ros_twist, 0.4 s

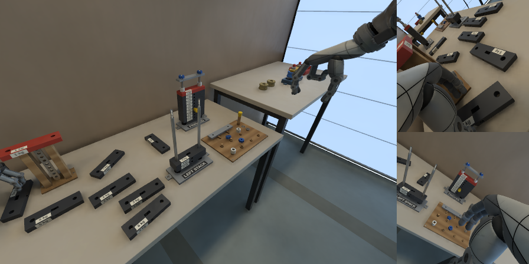R 534 -420 372, 0 0 -100, 90 43 0, 61, tips 12 12 134, 26 90 136, 7 90 136, -11 43 71. L 611 567 68, 8 2 -100, -29 96 0, 62, tips 12 -12 134, 25 -89 135, 7 -90 135, -11 -44 72. Base. Head -11 36. Camera 140 -16 571, 79 -15 -59, -19 -98 0

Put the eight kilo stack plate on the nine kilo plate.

right_twist: {linear: {x: 0.000, y: 0.000, z: 0.000}, angular: {x: 0.00, y: 0.00, z: 0.00}}
right_gripper: {position: 0.062}
right_thumb: {thumb_x: 0.000, thumb_y: 0.000, thumb_z: 0.000}
right_index: {index_x: 0.000, index_y: 0.000, index_z: 0.000}
right_middle: {middle_x: 0.000, middle_y: 0.000, middle_z: 0.000}
right_ring: {ring_x: 0.000, ring_y: 0.000, ring_z: 0.000}
left_twist: {linear: {x: 0.006, y: -0.024, z: -0.091}, angular: {x: 0.01, y: -0.02, z: -0.01}}
left_gripper: {position: 0.053}
left_thumb: {thumb_x: 0.001, thumb_y: -0.009, thumb_z: 0.000}
left_index: {index_x: 0.000, index_y: 0.005, index_z: 0.000}
left_middle: {middle_x: 0.000, middle_y: 0.004, middle_z: 0.000}
left_ring: {ring_x: 0.000, ring_y: 0.003, ring_z: 0.000}
cmd_vel: {linear: {x: 0.000, y: 0.000}, angular: {z: 0.000}}
head: {pan: 0.00, tilt: 0.00}
